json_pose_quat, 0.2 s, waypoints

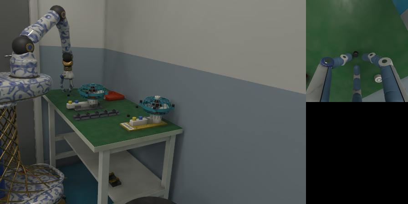R 455 137 48, 0 0 -100, 7 100 0, 30, tips 0 -23 147, 20 12 147, -20 11 147. Base. Camera -667 -1376 509, 81 53 -27, 57 -82 9
{"arm": {"position": [0.455, 0.137, 0.048], "rotation": [0.001, 0.036, 0.999, 0.001], "gripper": 0.030, "thumb": [0.000, -0.023, 0.147], "index": [0.020, 0.012, 0.147], "middle": [-0.020, 0.011, 0.147]}, "base": [0.000, 0.000, 0.000]}

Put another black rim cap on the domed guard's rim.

{"arm": {"position": [0.455, 0.133, 0.029], "index": [0.020, 0.011, 0.147]}}
